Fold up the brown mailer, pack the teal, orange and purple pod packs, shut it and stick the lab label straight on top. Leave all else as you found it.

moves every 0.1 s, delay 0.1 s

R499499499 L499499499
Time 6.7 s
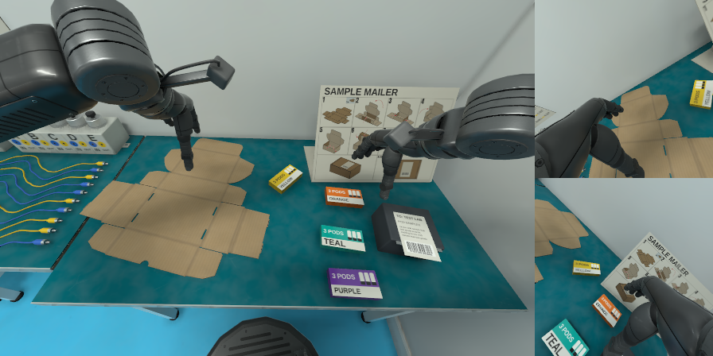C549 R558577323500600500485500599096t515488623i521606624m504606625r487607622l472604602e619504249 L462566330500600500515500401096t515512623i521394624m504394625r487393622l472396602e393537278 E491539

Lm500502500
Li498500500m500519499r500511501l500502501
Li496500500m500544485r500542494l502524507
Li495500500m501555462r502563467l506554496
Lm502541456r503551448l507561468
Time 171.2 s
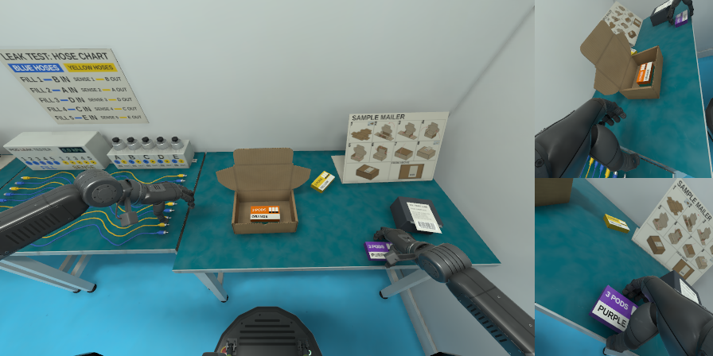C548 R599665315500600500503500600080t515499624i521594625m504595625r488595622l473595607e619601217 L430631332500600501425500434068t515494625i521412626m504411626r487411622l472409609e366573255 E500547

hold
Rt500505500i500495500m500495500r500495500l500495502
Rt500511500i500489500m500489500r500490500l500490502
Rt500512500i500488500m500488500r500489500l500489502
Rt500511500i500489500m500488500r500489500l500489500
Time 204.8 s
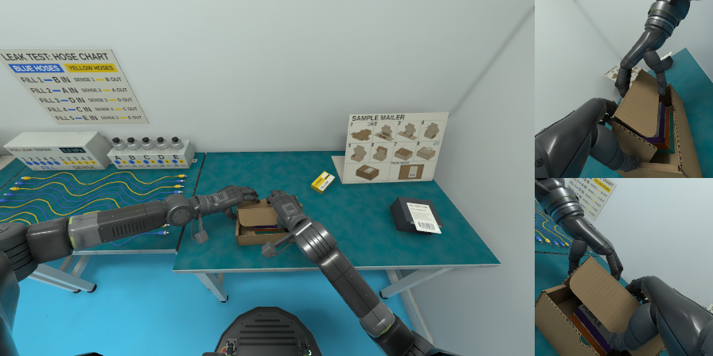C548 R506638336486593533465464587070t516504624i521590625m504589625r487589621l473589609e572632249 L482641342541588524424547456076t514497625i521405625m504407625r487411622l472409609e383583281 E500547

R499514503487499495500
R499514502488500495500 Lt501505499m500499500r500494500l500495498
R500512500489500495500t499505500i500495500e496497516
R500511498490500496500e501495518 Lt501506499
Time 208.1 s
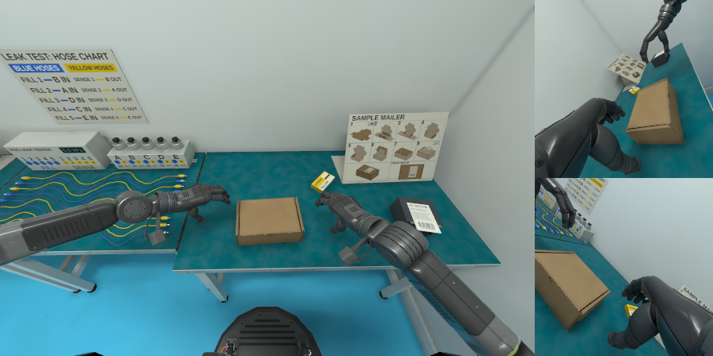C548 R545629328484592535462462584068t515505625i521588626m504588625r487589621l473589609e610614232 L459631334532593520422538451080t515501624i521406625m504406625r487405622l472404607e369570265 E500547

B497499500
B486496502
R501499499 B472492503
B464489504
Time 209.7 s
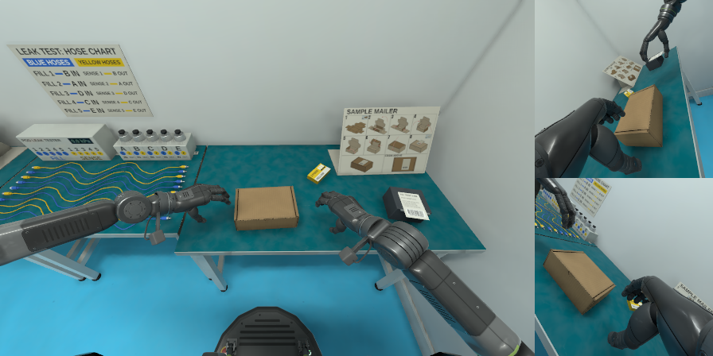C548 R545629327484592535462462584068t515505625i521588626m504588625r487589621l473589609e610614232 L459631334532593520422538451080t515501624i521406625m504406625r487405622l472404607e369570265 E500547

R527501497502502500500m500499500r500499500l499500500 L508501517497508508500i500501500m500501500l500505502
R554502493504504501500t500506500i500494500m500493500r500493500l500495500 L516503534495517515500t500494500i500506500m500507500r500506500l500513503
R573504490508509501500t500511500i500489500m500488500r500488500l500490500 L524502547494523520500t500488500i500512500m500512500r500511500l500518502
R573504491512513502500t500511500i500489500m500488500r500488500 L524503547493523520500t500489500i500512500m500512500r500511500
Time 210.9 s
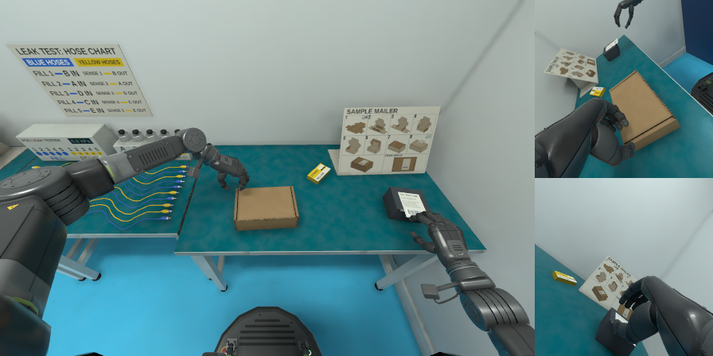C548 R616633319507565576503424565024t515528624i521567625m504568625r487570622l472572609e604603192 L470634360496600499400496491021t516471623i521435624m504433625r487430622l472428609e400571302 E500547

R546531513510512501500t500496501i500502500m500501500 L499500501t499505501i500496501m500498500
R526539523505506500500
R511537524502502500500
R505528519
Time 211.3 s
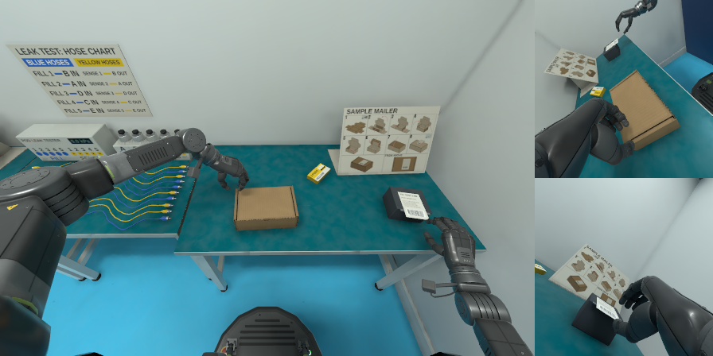C548 R630646325514557581510418556029t515525624i521569625m504569625r487570622l472572609e600614203 L470634360496600499400496491028t515475624i521431625m504431625r487430622l472428609e400571302 E500547

R501514510
hold
hold
hold
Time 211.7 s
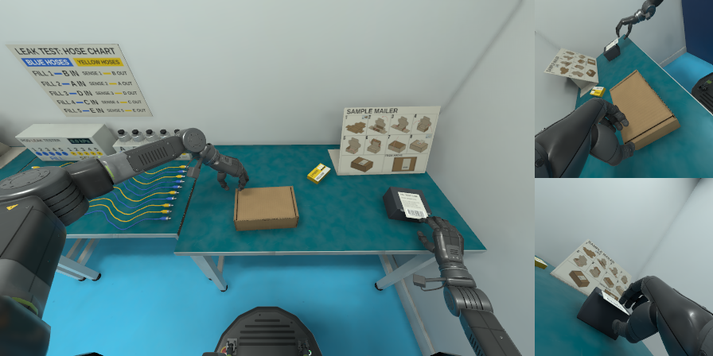C548 R630650328514557581510418556029t515525624i521569625m504569625r487570622l472572609e600615207 L470634360496600499400496491029t515475624i521431625m504431625r487430622l472428609e400571302 E500547

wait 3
R498498499 L499499499
L498499498
hold
hold
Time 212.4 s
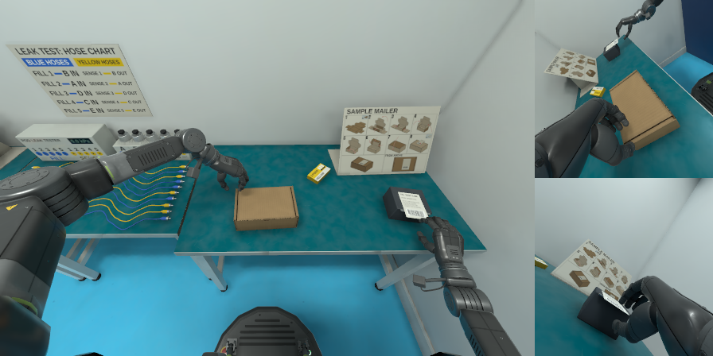C548 R630649328514557581510418557029t515524624i521569625m504569625r487570622l472572609e600615206 L470634359496600499400496491029t515475624i521431625m504431625r487430622l472428609e399571301 E500547

hold
R501499509
R503499519
R504498524
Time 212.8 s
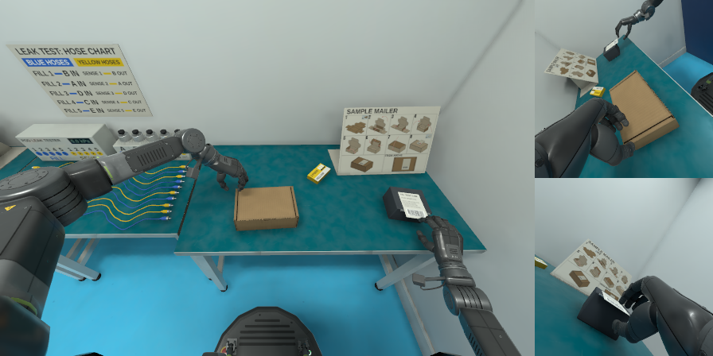C548 R631649331514557581510418556029t515524624i521569625m504569625r487570622l472572609e601616210 L470634359496600500400496491029t515475624i521431625m504431625r487430622l472428609e399571302 E500547

R503499521
R503499518
R502499515
R501498509
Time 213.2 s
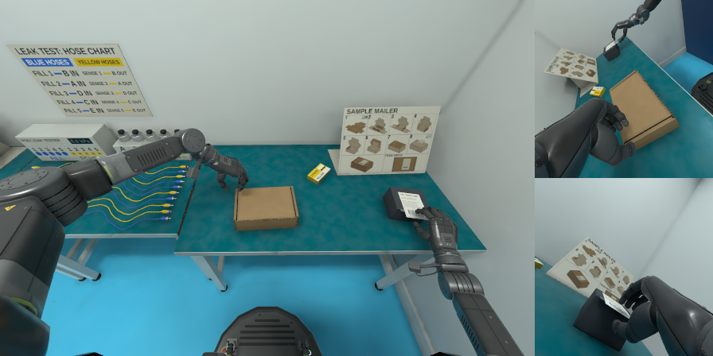C548 R632649338514557581510418556029t515524624i521569625m504569625r487570622l472572609e602617216 L470634359496600499400496491029t515475624i521431625m504431625r487430622l472428609e399571301 E500547

hold
R499499500
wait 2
Rt500505500i500496500m500496500r500495500l500495500
hold
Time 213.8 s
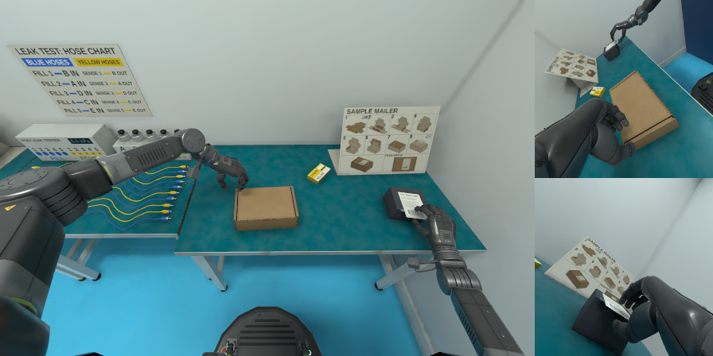C548 R632649339514557581510418556028t515525625i521568625m504568625r487569622l472571609e602617217 L470634359496600499400496491029t515475624i521431625m504431625r487430622l472428609e399571301 E500547

Rt500505500m500496500r500495500l500495500
Rt500505500i500496500m500496500r500495500l500495500
Rm500496500r500495500l500495500
Rt499504500i500496500m500496500r500495500l500495500
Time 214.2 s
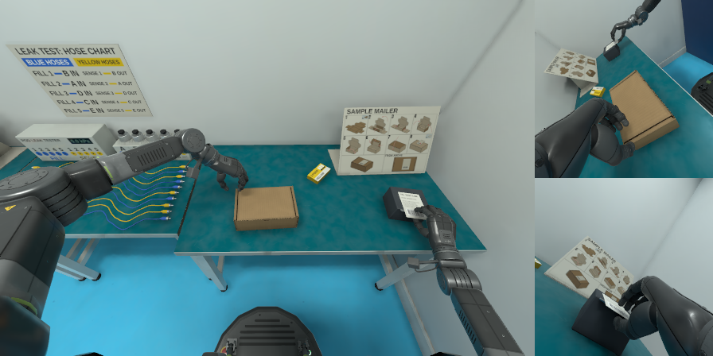C548 R632649339514557581510418556016t516532625i521563625m504562625r487562622l472564609e602617217 L470634359496600499400496491029t515475624i521431625m504431625r487430622l472428609e399571301 E500547

Rt499505500i500496500m500496500r500495500l500495500
Rt500505500i500496500m500496500r500495500l500495500
Rt500505500i500496500m500495500r500495500l500495500
Rt500505500i500496500m500495500r500495500l500495500
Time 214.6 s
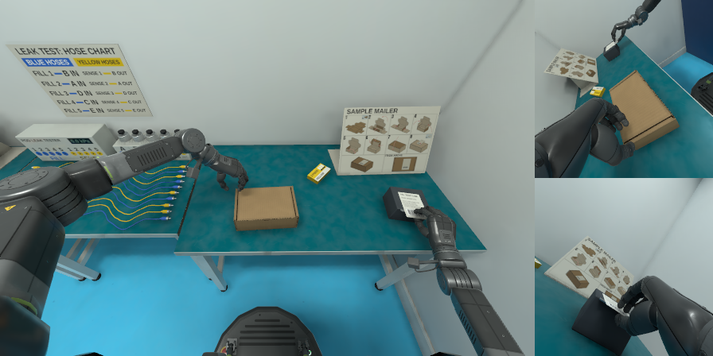C548 R632649339514557581510418556006t515537625i521558625m504557625r487556622l472558609e602617217 L470634359496600499400496491029t515475624i521431625m504431625r487430622l472428609e399571301 E500547

Rt500505500i500496500m500495500r500495500l500495500
Rt500502500i500496500m499500500
Rt500500499i500495500m500501499r500499500
Rt501508498i500498499m500498499r501498499l500498500
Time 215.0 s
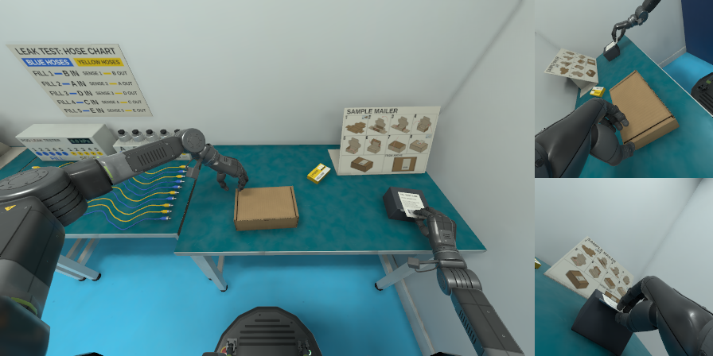C548 R632649339514557581510418556003t515538625i521555626m504556625r487553622l472553609e603617217 L470634359496600499400496491029t515475624i521431625m504431625r487430622l472428609e399571301 E500547

Rt502517494i500495497m501495498r501497499
Rt502524491i499491496m500493498r501496498
Rt502522491i499489496m500492497
Rt502519492i499489495r501494497
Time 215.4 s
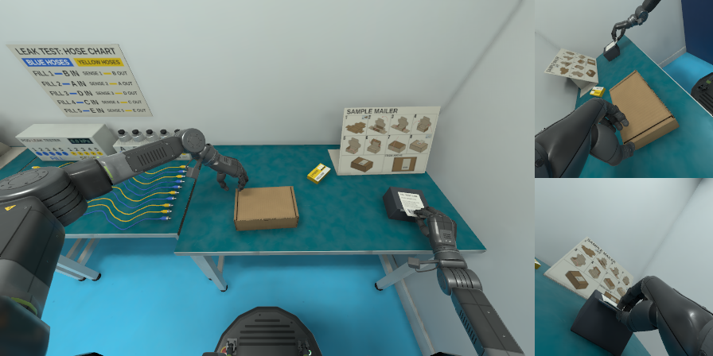C548 R632649339515557581510418556000t515543624i520555625m503555626r488553622l472552609e603617217 L470634359496600499400496491029t515475624i521431625m504431625r487430622l472428609e399571302 E500547

R499497493m501492496
R497488481r501495498
R495477471 L500499500
R494467469
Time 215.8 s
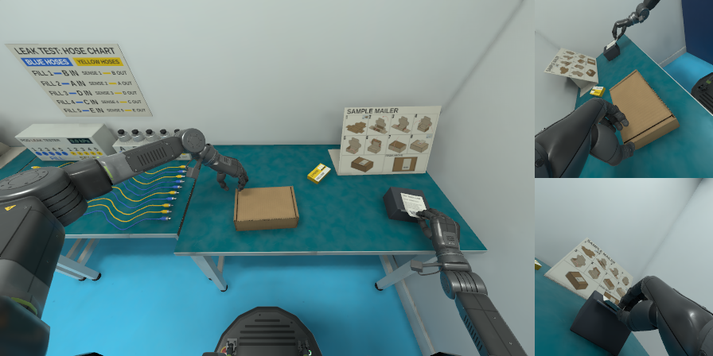C548 R631645333514558580510418557000t515544624i520555625m504554625r488549620l472552609e602615210 L470634359496600499400496491029t515475624i521431625m504431625r487430622l472428609e399571301 E500547

R495462477t502517493i500489496r499500500
R496460485
R498458493
R499456497
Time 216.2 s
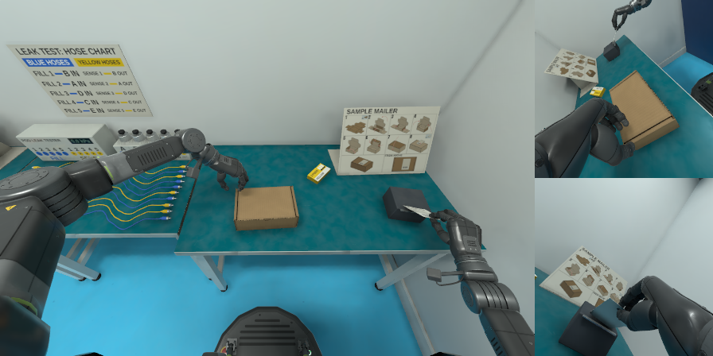C548 R630630327514558580510418557000t515544624i521555625m504554625r487549620l472552609e603610201 L470634359496600499400496491029t515475624i521431625m504431625r487430622l472428609e399571302 E500547

R499465499
R499481500
R499494500
hold
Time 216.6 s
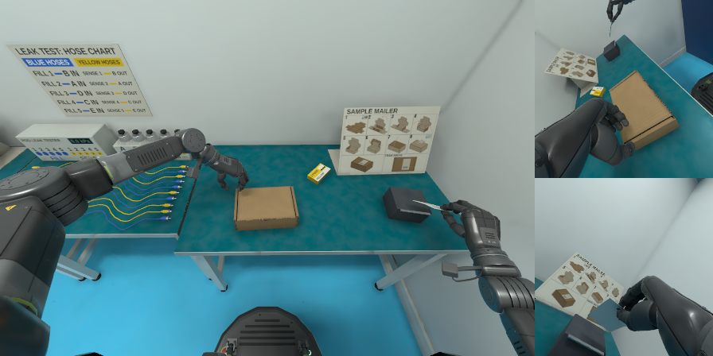C548 R630621327514558581510418557000t515544624i521555625m504554625r487549620l472552609e605607199 L470634359496600499400496491029t515475624i521431625m504431625r487430622l472428609e399571302 E500547

hold
hold
hold
hold
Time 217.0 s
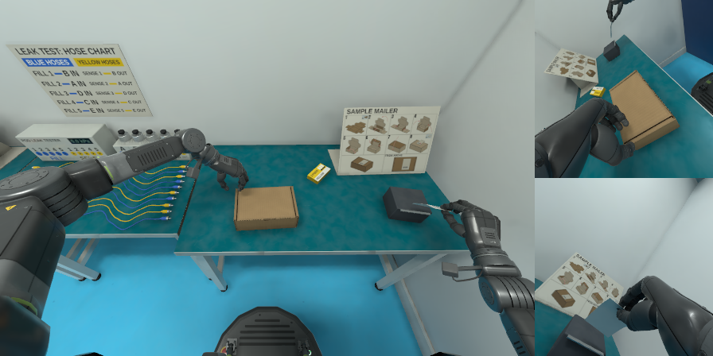C548 R630621326514557581510418556000t515544624i521555625m504554625r487549620l472552609e605607199 L470634359496600499400496491029t515475624i521431625m504431625r487430622l472428609e399571302 E500547

Re496504501
hold
Re495505501
hold
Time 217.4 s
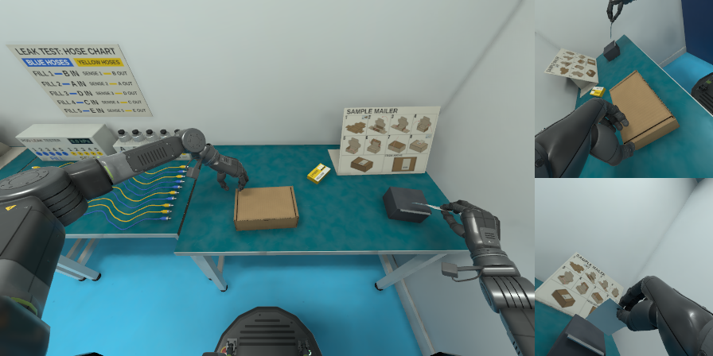C548 R630621326514557581510418556000t515544624i521555625m504554625r487549620l472552609e603609199 L470634359496600499400496491029t515475624i521431625m504431625r487430622l472428609e399571302 E500547

Re496504501
Rt501516493
Re495505502
hold
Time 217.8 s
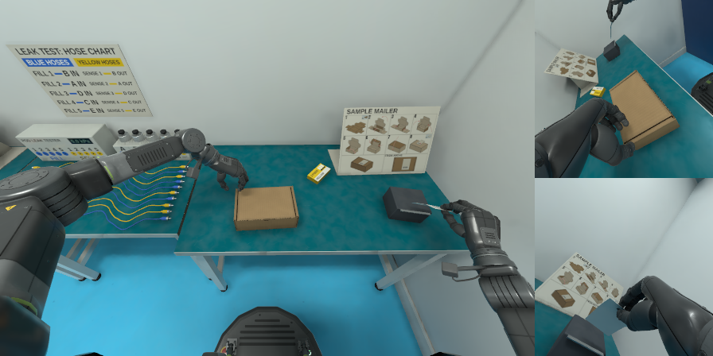C548 R630621327514557581510418556000t515544624i521555625m504554625r487549620l472552609e602610199 L470634359496600499400496491029t515475624i521431625m504431625r487430622l472428609e399571302 E500547

Re494506502
R483499499 L507500502
R462498498 L518502506
R444498497 L526502508
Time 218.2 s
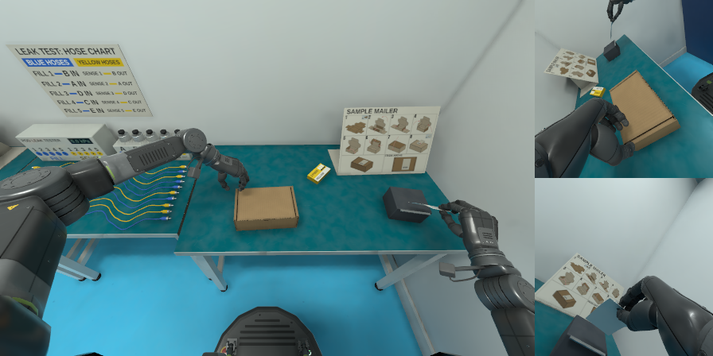C548 R624621326514557581510418556000t515544624i521555625m504554625r487549620l472552609e598612198 L473634360496600499400496491029t515475624i521431625m504431625r487430622l472428609e402571303 E500547

R440498496500499500500 L527503509
R439498496500498499500 L520502507
R441498496500497499500 L510501504
R440498497500496499500e483505494
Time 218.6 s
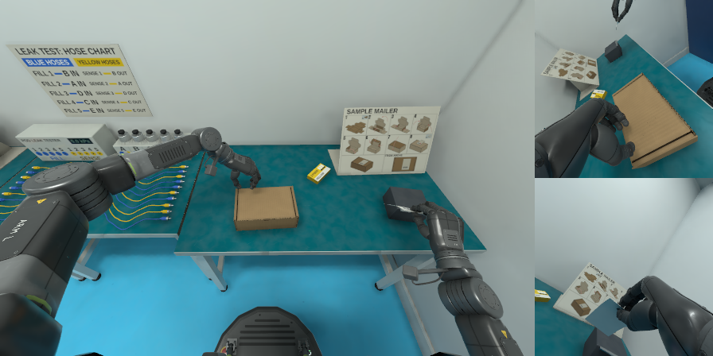C548 R601621325513557581509418557000t515544624i521555625m504554625r487549620l472552609e589616194 L481635363496600499400496491029t515475624i521431625m504431625r487430622l472428609e409573306 E500547

R440498497500495499500e485505497
R440498500500495499500
R441499502500496499500t500516493i499488495m501493496
R441499506500496499500
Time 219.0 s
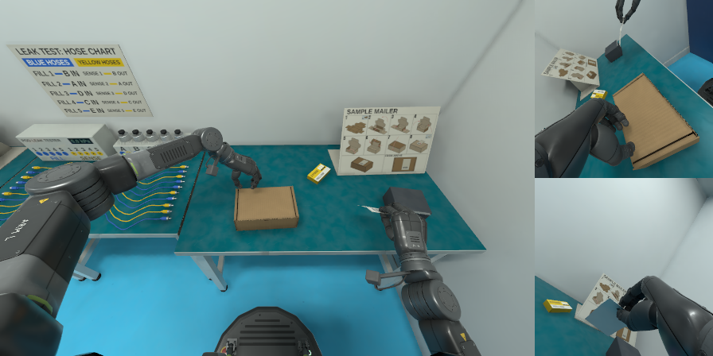C548 R578621325510557581504418557000t515544624i521554625m504554625r487549620l472552609e582619195 L481635363496600499400496491029t515475624i521431625m504431625r487430622l472428609e409573307 E500547

R442500509500495499500
R442501513500495499500e485516521
R443501516500495499500e484517526
R444502519500495499500e484517531
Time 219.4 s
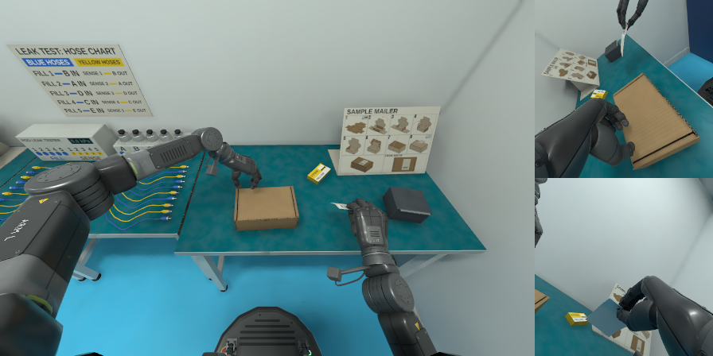C548 R555621329506557582500418557000t515544624i520554625m505553624r487549620l472552609e575626202 L481635363496600499400496491029t515475624i521431625m504431625r487430622l472428609e409573307 E500547

R445502522500495500500e486517536
R446502523500495499500e491515541
R447502524500496499500e495513545
R447502524500496499500e499509550
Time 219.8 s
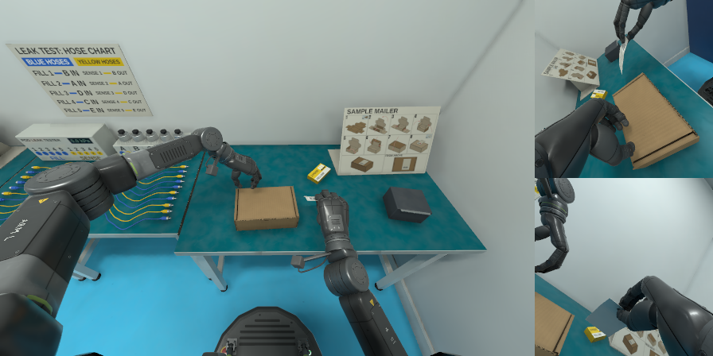C548 R534622338502557582495418557000t515544624i520554625m505553624r487549620l472552609e570632217 L481635363496600499400496491029t515475624i521431625m504431625r487430622l472428609e409573306 E500547

R447502524499496500500e501506554
R447502524499496500500e499504557
R449502523500497499500e495501557
R455502520e494498552 L500499499
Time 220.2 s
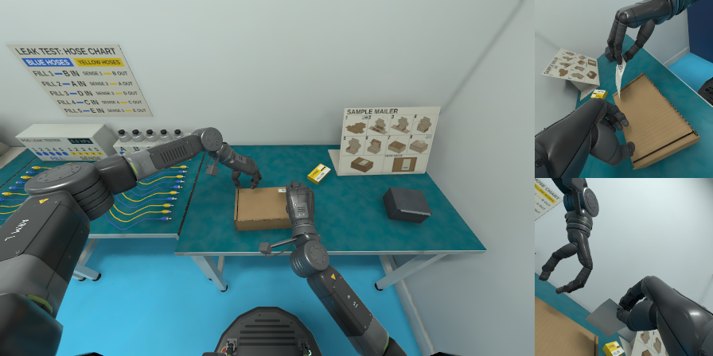C548 R513623348499557582492418557000t515544624i520554625m505553624r487549620l472552609e568634238 L481635363496600499400496491029t515475624i521431625m504431625r487430622l472428609e409573306 E500547

R463501515500499500500e491497541
R477501509e491498524
R489499503
hold
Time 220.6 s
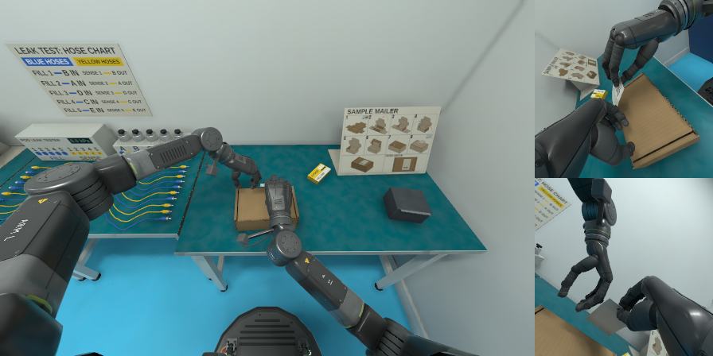C548 R503624352499557582492418557000t515544624i520554625m505553624r487549620l472552609e565633249 L481635363496600499400496491029t515475624i521431625m504431625r487430622l472428609e409573306 E500547

hold
Rt500515494
hold
hold
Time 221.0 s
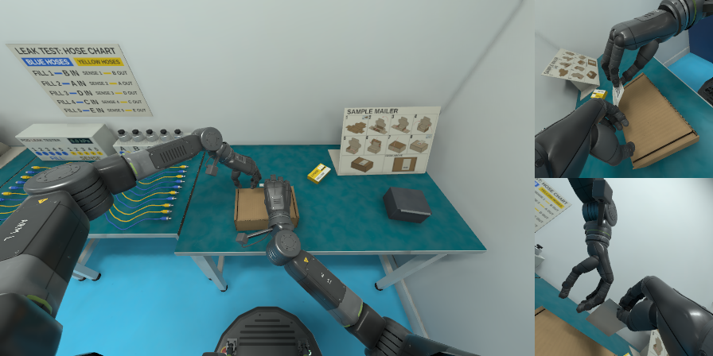C548 R503624352499557582492418557000t515543624i520554625m505553624r487549620l472552609e565633249 L481635363496600499400496491029t515475624i521431625m504431625r487430622l472428609e409573306 E500547

R502500499 L501499499
L502498498
hold
hold
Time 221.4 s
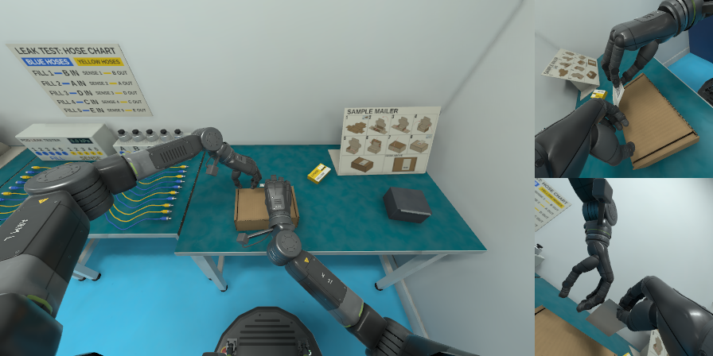C548 R503624352499557582492418557000t515543624i520554625m505553624r487549620l472552609e566633249 L482635362496600499400496491029t515475624i521431625m504431625r487430622l472428609e409573306 E500547

R501499499
hold
R501502497
R501513494501500500500
R501523490502500500500
R502528486503500500500
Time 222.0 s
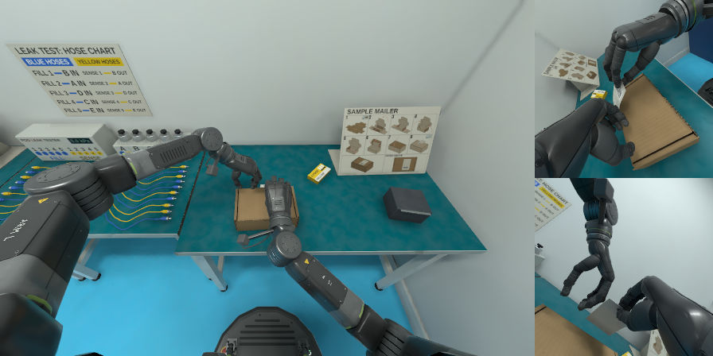C548 R503627351499557582492418557000t515543624i520554625m505553624r487549620l472552609e566633246 L481635362496600499400496491029t515475624i521431625m504431625r487430622l472428609e409573306 E500547

R502526484
R501523485502500500500
R501521487502500500500
R501518490
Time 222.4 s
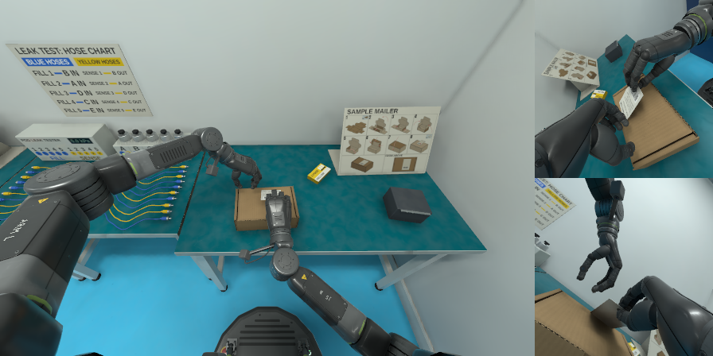C548 R504637346499554584492416554000t515543624i520554625m505553624r487549620l472552609e568634241 L481635362496600499400496491029t515475624i521431625m504431625r487430622l472428609e409573306 E500547

R501515492501500501500
hold
R500502498
hold
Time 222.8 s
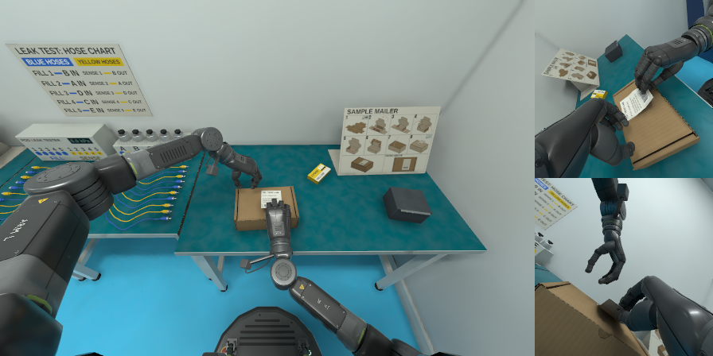C548 R504642343498553585492415553000t515543624i520554625m505553624r487549620l472552609e568634240 L481635362496600499400496491029t515475624i521431625m504431625r487430622l472428609e409573306 E500547

hold
R501499500500499500500
R501499500500498500500
R501499499500497500500
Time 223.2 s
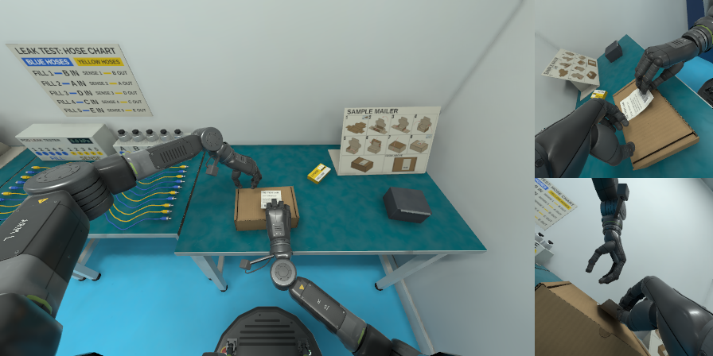C548 R504642344498553585492416553000t515543624i520554625m505553624r487549620l472552609e569633240 L481635362496600499400496491029t515475624i521431625m504431625r487430622l472428609e409573306 E500547

R501499499500497500500
hold
R501499500501499500500
hold
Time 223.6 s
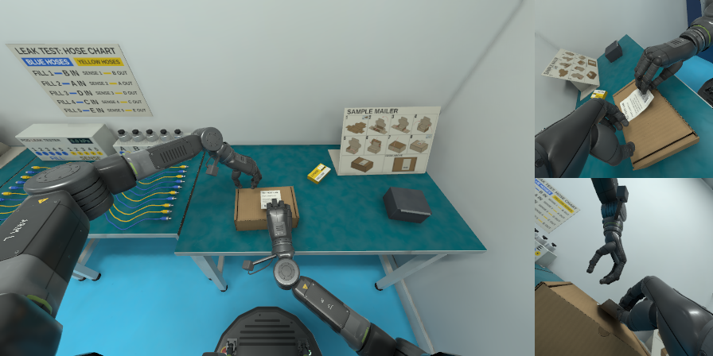C548 R504642344495553584490416553000t515543624i520554625m505553624r487549620l472552609e571633241 L481635362496600499400496491029t515475624i521431625m504431625r487430622l472428609e409573306 E500547

hold
Rt500515494m499492496
hold
hold
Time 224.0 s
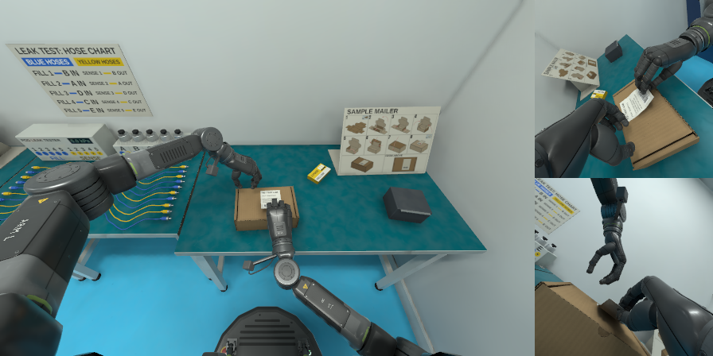C548 R504642344495553585490415552000t515543624i520554625m504553624r487549620l472552609e571633241 L481635362496600499400496491029t515475624i521431625m504431625r487430622l472428609e409573306 E500547

Rt501515494m501494497 L513502501499500499500
L526505502
L536508502498500500500e530503511
L535509502498500500500e531502511
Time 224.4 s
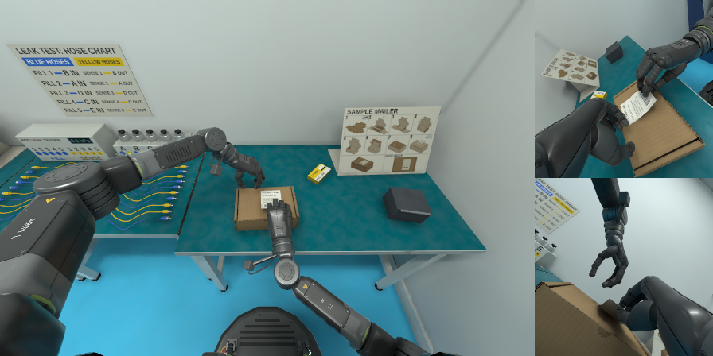C548 R504642344495553585490415552000t515543624i520554625m504553624r487549620l472552609e571633241 L488636363497600498400497491029t515475624i521431625m504431625r487430622l472428609e416574309 E500547

L528515501497500500500
L519521500
L509519500499500500500
L503512500
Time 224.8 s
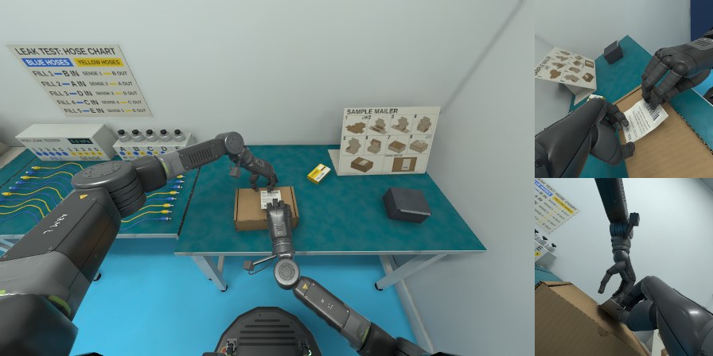C548 R504643344495553585490415552000t515543624i520554625m504553624r487549620l472552609e570633241 L497643363497600494400496491029t515475624i521431625m504431625r487430622l472428609e425578310 E500547

L500508500
L501508499
L500505499
R500499499
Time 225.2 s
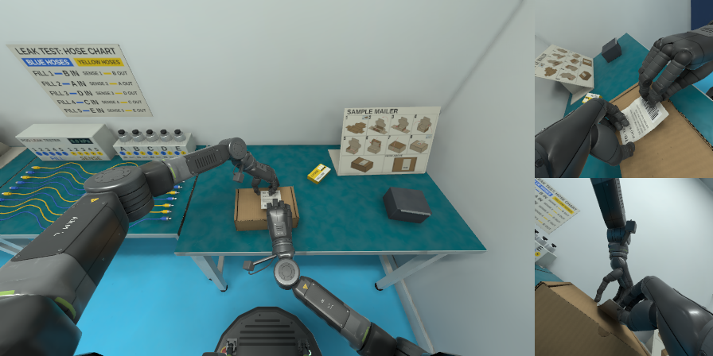C548 R504643344495553585490415552000t515543624i520554625m504553624r487549620l472552609e571633241 L498647364497600495400497491028t515475624i521432625m504432624r487430622l472428609e427579310 E500547

Li500498500m500498501
L499502499
Li501498500
Li501498501m500498502
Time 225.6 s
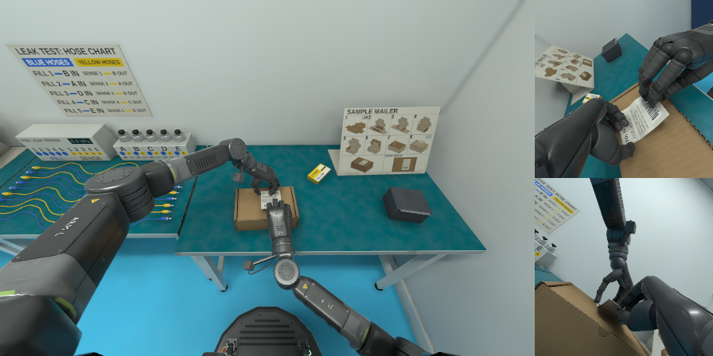C548 R504643344495553585490415552000t515543624i520554625m504553624r487549620l472552609e571633241 L498647364498600495400497491029t515476624i521431625m504432624r487430622l472428609e426579310 E500547

hold
Rt500508497i500494497m500496498 Lm500497502
Rt501500500i500499500m500499500
Rt500499500i500501500m500501500r500501500l500501500 Lm500496502
Rt500499500i500502500m500502500r500502500l500502500
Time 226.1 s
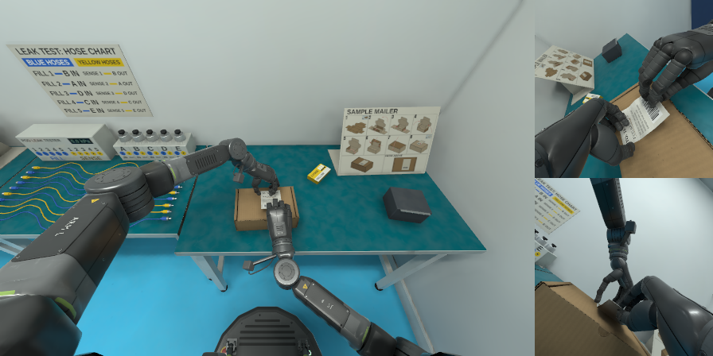C548 R504643344495553585490415552000t515542624i520554625m503553625r487549620l472552609e571633241 L498647364498600495400497491029t515476624i521431626m504432625r487430622l472428609e426579310 E500547

Rt500498500i500503500m500503500r500503500l500503500
Rt500498500i500503500m500503500r500504500l500504500 Li500499500m500496502
Rt500490499i500507500m500507500r500509500l500508500 Lm500495502
Rt500489499i500505500r500510501 Li499499500
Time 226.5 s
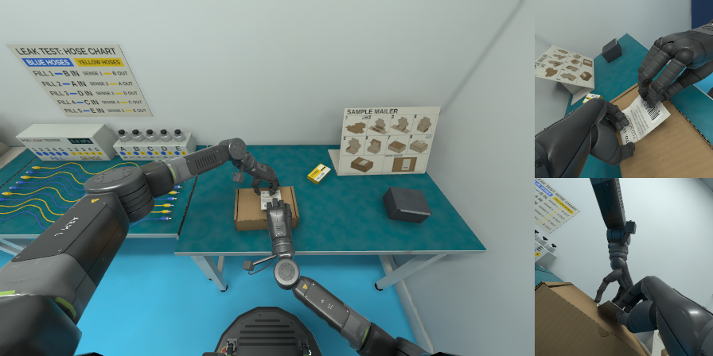C548 R504643344495553585490415552003t515539624i520558625m503557625r487553620l472556609e571633241 L498647364498600495400497491029t515476624i521431626m504432625r487430622l472428609e426579310 E500547

Rt500490500r500508501l500507500
Rt500494500i501501501m501502501l500505500
Lm500494503
hold
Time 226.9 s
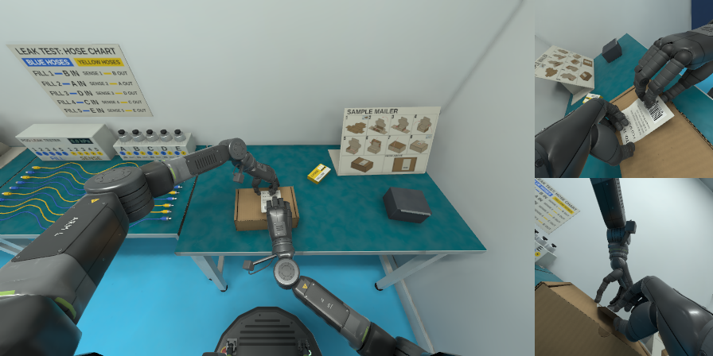C548 R504643344495553585490415552019t515528624i521562625m504562625r487562621l472564609e571633241 L498647364498600495400497491029t515476624i521430626m504432625r487430622l472428609e426579310 E500547

Rt499500500
Rt499501500 Li500501500
R501499496t499502500 Lm500493503
R501497491t499503500
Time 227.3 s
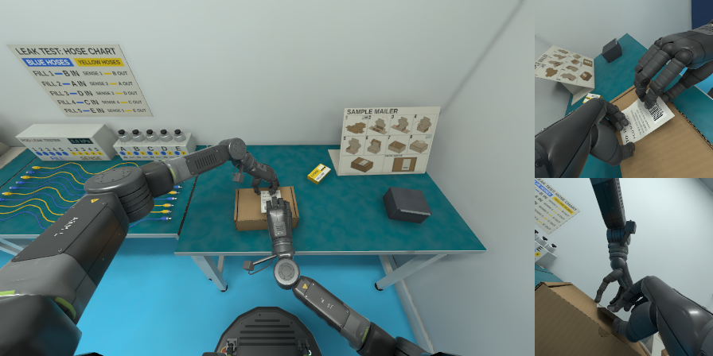C548 R504643344495553585490415552019t515528624i521562626m504563625r487562621l472565609e571633241 L498647364498600495400497491029t515476624i520431626m504432625r487430622l472428609e426579310 E500547

R501496486
R501495483t499502500 Lm499493502
R501494481t500502500 Lm499496501
R501493479e508499488
